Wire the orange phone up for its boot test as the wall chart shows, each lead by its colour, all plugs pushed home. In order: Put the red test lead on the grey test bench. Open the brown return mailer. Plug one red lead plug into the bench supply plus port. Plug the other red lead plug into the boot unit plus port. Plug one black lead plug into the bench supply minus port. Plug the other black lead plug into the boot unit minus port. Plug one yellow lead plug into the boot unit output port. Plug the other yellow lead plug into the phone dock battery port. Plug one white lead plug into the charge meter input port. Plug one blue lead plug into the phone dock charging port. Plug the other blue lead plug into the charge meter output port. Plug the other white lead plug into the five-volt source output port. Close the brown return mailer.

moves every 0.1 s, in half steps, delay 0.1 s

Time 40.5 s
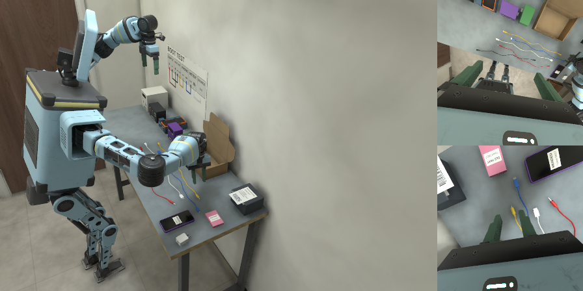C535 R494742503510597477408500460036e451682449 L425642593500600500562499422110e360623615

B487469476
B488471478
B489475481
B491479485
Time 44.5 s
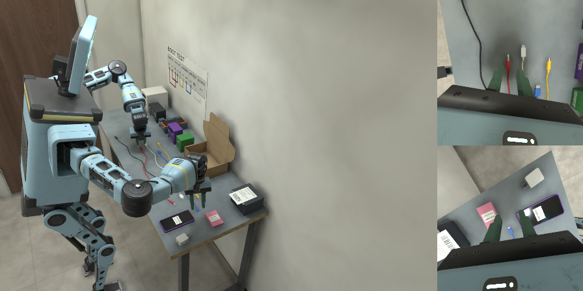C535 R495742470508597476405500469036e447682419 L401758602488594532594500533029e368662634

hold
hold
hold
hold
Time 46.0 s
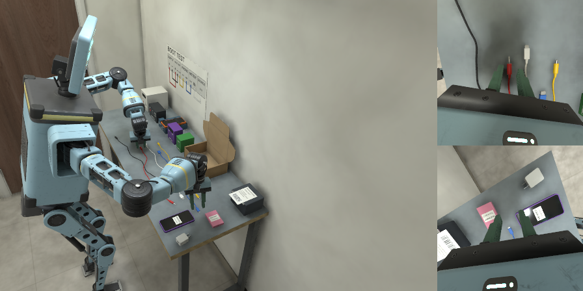C535 R495742470508597476405500469036e447682419 L400764603489594532595500533029e366674637

L500510500e494522506
L500512500e496518504
L500510500
L500510500
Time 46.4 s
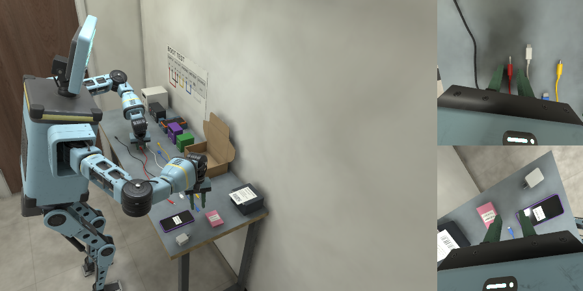C535 R495742470508597475405500469036e447682419 L400767603489594532595500533029e365679638

L500510500
L500500500
hold
hold
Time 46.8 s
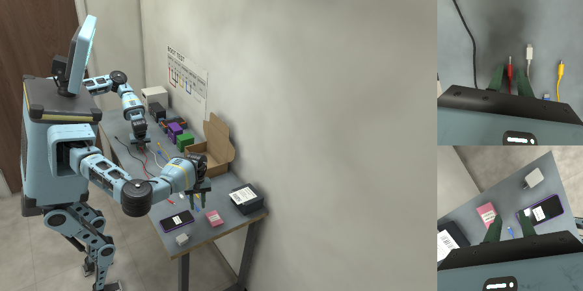C535 R495742470508597475405500469036e447682419 L400768603489594532595500533029e365679638

hold
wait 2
L500500500500500500471
hold
hold
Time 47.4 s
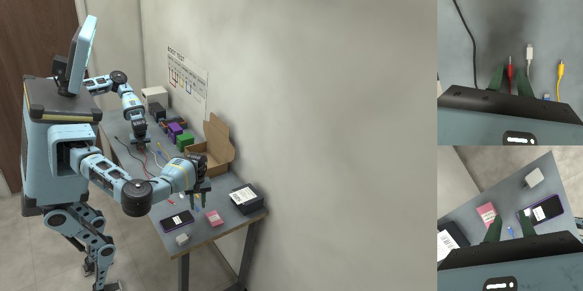C535 R495742470508597476405500469036e447682419 L400768603489594532595500533020e365679638

hold
hold
hold
L495466510500502500500
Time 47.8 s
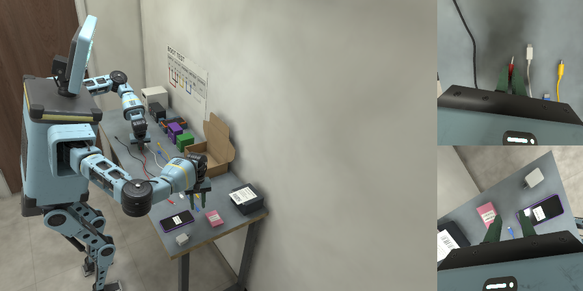C535 R495742470508597476405500469036e447682419 L400768603489594532595500533009e365679638

L487432521500506500500
L471428542500516500500
L456444565500524502500e421450547
L447462581500528502500e403460552
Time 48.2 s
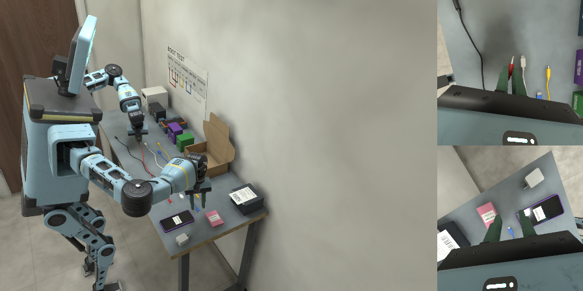C535 R495742470508597476405500469036e447682419 L395755610492594533597499524009e358672643

L443478587500530500500e391474547
L441488587500530500500e375500547
L443488589500528500500e363516538
L441494589502528502500e364520526
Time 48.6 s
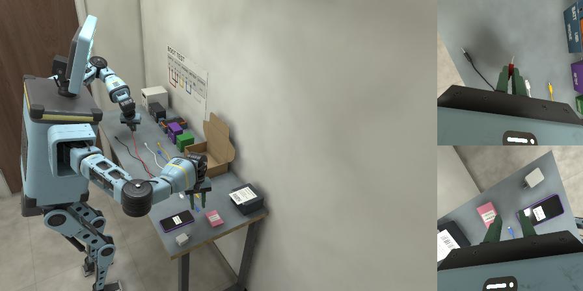C535 R495742470508597476405500469036e447682419 L383750629500594533600499502009e333666654

L443494587502530500500e361524512
L443494587500530500500e358524499
L443494589500528500500e367524486
L443494589502530500500e371530476
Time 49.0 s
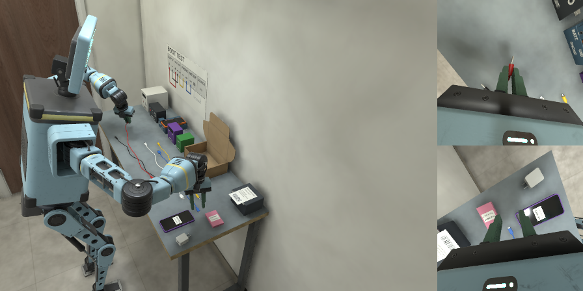C535 R495742470508597476405500469036e447682419 L368749650508594532597499477009e295673656

L443494589502530502500
L448494591500530502500
L456492596500530500500
L462496598502530500500
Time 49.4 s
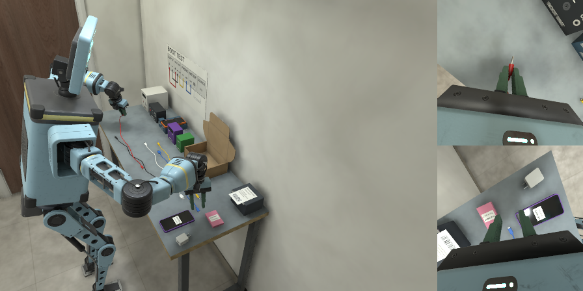C535 R495742470508597476405500469036e447682419 L358748668514594530591499458009e277677651

L470496600502530502500
L478496601500530502500
L486496603500530500500
L494498604500530500500
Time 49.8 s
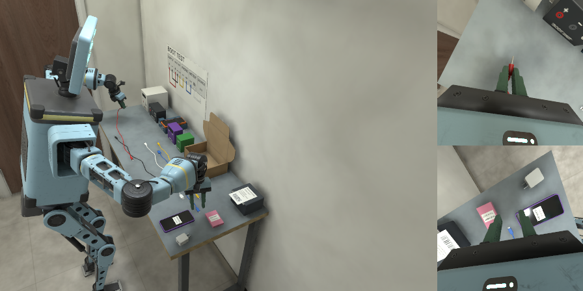C535 R495742470508597476405500469036e447682419 L351747690521594526579499439009e270679647

L500500606502530500500
L506500605502530500500
L510504601502528502500e576482531
L516508595500524500500
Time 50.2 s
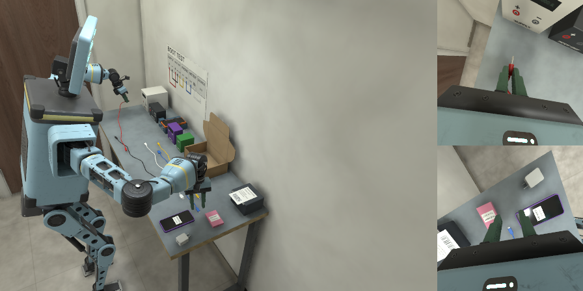C535 R495742470508597475405500469036e447682419 L351747713526594520564499423009e279677652

L519510585500516500500
L524520570502510502500
L533524556
L528522534
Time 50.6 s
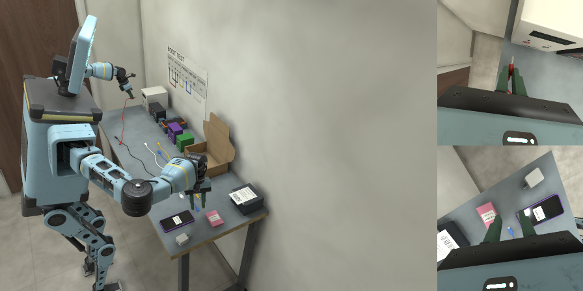C535 R495742470508597475405500469036e447682419 L357750732528594518555499416009e304679658

L515512513
L504502502500500500500
hold
hold
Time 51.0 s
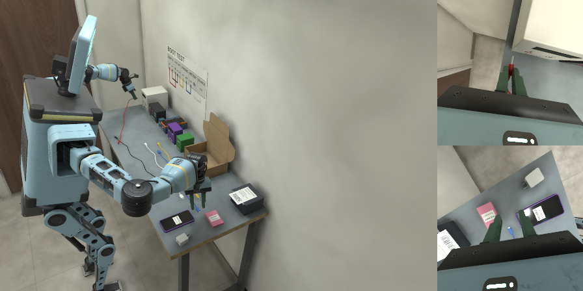C535 R495742470508597476405500469036e447682419 L358752734528594518555500416009e309680658

L500502500
hold
hold
hold
L515512483
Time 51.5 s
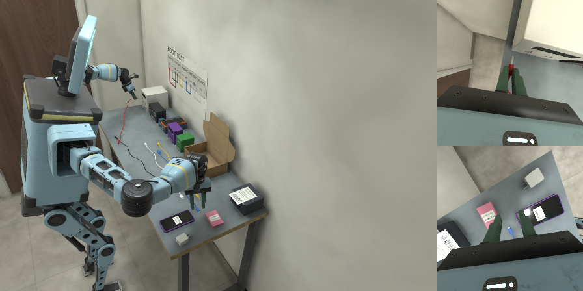C535 R495742470508597476405500469036e447682419 L358752734528594518555500416009e309680658

L532524470
L534524474500502502500
L529518486
L516510495
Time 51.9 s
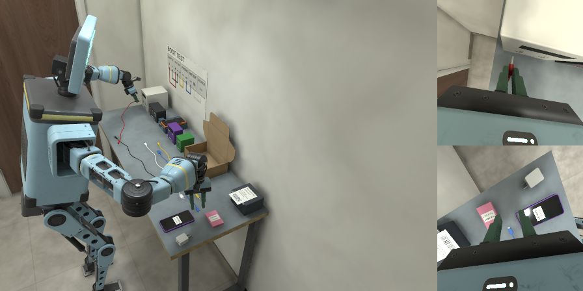C535 R495742470508597476405500469036e447682419 L364756729527594518554500416009e309681658

hold
hold
hold
L502500500
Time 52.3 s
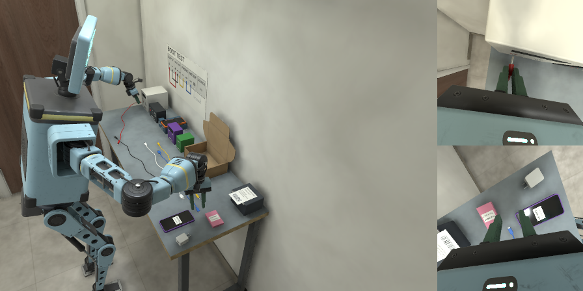C535 R495742470508597476405500469036e447682419 L366757729527595518554500416009e311681658

L504500502
L508500504
L510500505
L510500505
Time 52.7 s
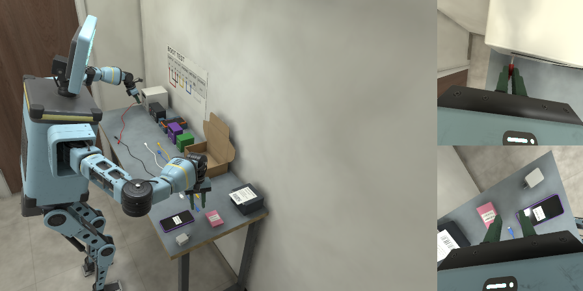C535 R495742470508597476405500469036e447682419 L367757729527595518554500416009e313682658

L512500507
L515502509
L515504509
L515504509
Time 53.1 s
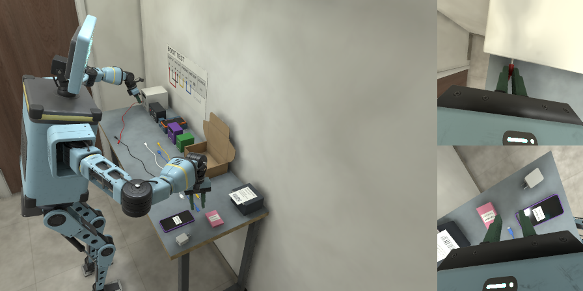C535 R495742470508597476405500469036e447682419 L368756730527595518554500416009e316683658

L514504507
L515504509
L519504511
L502504502500500500500
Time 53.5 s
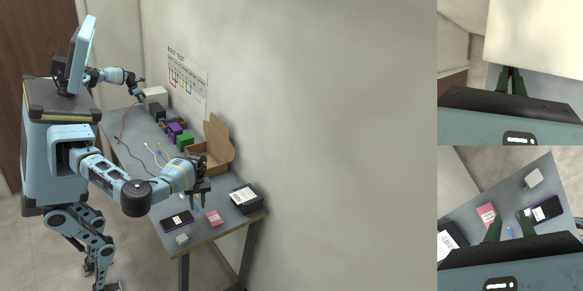C535 R494742469508597476405500469036e447682419 L369756731526595517554500416009e319684657

L502504502502500498500
hold
hold
hold
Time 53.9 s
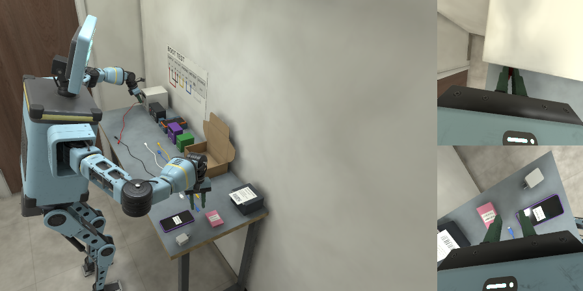C535 R495742470508597476405500469036e447682419 L369757731527595517554500416009e318684657

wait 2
L508502502
L510500505
L514500507
L517500509
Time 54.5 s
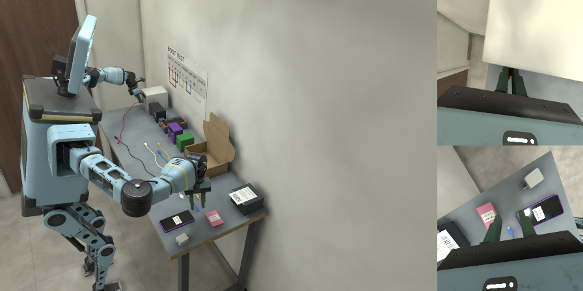C535 R495742470508597476405500469036e447682419 L369756731526595517554500416009e319684657

L521500511
L523500513
L527500516504498494500
L504504504500500500500
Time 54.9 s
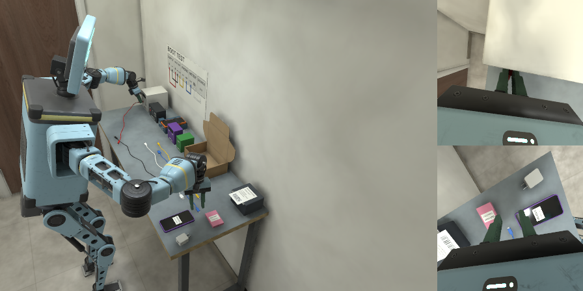C535 R494742469508597476405501469036e447682419 L369756731525596515554500416009e322685657

L500504502
hold
hold
hold
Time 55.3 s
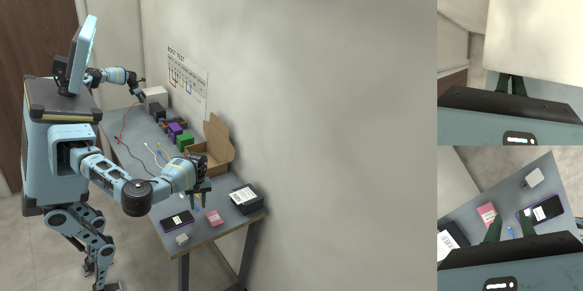C535 R495742470508597476405500469036e447682419 L370756731525595516554500416009e321685657

hold
L500504500500500502513
hold
hold
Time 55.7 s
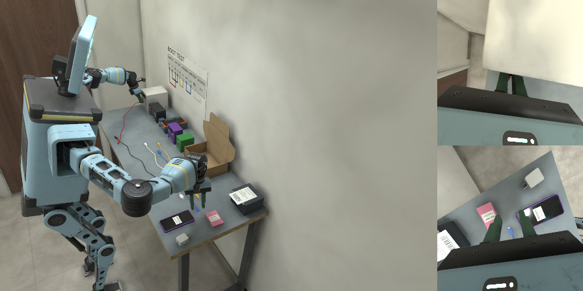C535 R495742470508597475405500469036e447682419 L370757731525596516554500416022e322685657

hold
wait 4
L498500500
hold
hold
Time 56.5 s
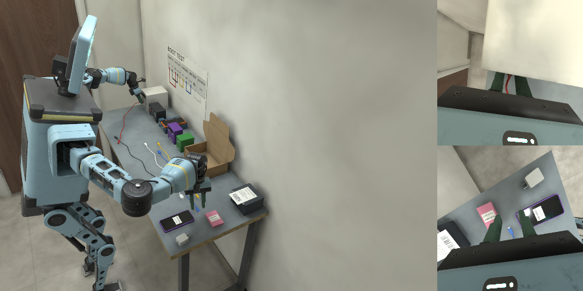C535 R495742470508597476405500469036e447682419 L369757731525596516554500416022e321685657

hold
L497468482500510498500
L492438459500520498500
L490432435498534500500
